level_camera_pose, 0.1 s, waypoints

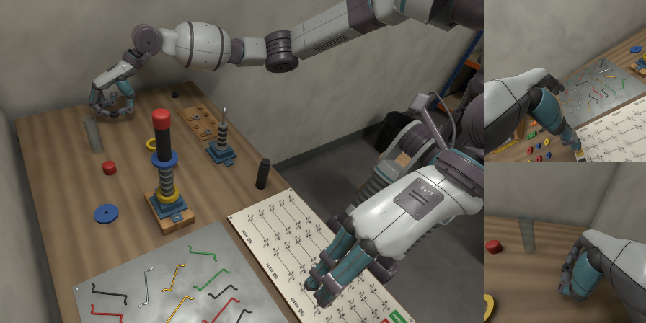R -333 616 799, 7 94 -33, -98 -1 -22, 10, tips 24 36 133, 26 78 135, 9 54 84. L 202 389 220, 0 100 0, 84 0 55, 119, tips 21 13 152, 30 -130 154, 6 -130 154. Base. Camera 644, 8 69 72, 99 -11 0
R417654450507594467402499478010t500500500i500500500m500500500 L551597305500600500584500555119t500500500i500500500m500500500 B500500500

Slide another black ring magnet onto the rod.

R434646445512594468407500463000t500502499i500497499m500501498
